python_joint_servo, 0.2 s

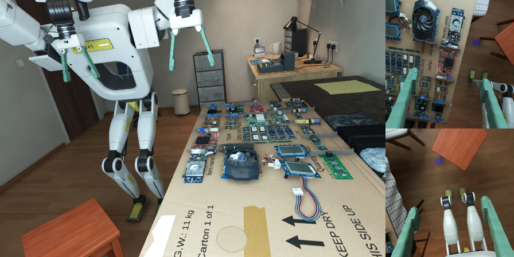R joints 159 -2 -87 115 -74 33 -147, 353 37 1065, 0 0 -100, 0 -100 0, 124. L joints 25 129 11 115 -71 35 128, 440 521 1077, 0 0 -100, 0 -100 0, 124. Torso joints 360. Camera 1212 657 1182, -90 -19 -40, -15 98 -13
right.servo_j([2.775, -0.036, -1.521, 2.007, -1.295, 0.569, -2.571])
right.gripper.move(0.124)
left.servo_j([0.439, 2.260, 0.191, 2.010, -1.248, 0.611, 2.230])
left.gripper.move(0.124)
torso.move(0.360)

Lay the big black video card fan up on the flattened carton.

right.servo_j([2.775, -0.038, -1.522, 2.005, -1.295, 0.569, -2.573])
left.servo_j([0.438, 2.229, 0.170, 2.003, -1.231, 0.568, 2.216])
